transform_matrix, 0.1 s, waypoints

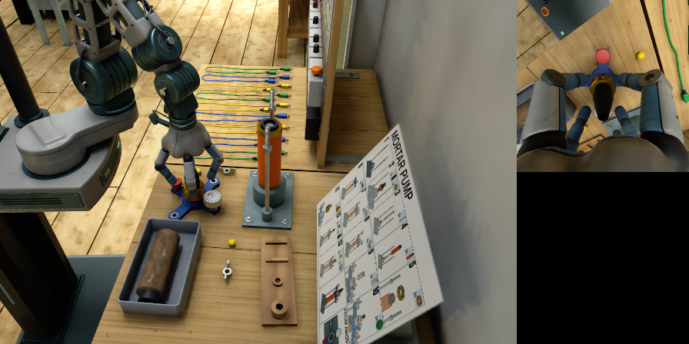R 378 -16 87, -1 0 -100, 99 16 -1, 72, tips 0 -46 158, 45 0 158, 0 46 158, -46 0 158. Base. Camera 542 -793 794, 0 74 -67, 100 -1 -1
matrix: -0.158 0.987 -0.007 0.378 0.987 0.158 0.004 -0.016 0.006 -0.006 -1.000 0.087; gripper: 0.072; thumb: 0.000 -0.046 0.158; index: 0.045 0.000 0.158; middle: 0.000 0.046 0.158; ring: -0.046 0.000 0.158
base: 0.000 0.000 0.000

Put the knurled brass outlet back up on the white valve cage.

matrix: -0.158 0.987 -0.001 0.376 0.987 0.158 -0.001 -0.016 -0.001 -0.001 -1.000 0.051
base: 0.000 0.000 0.001
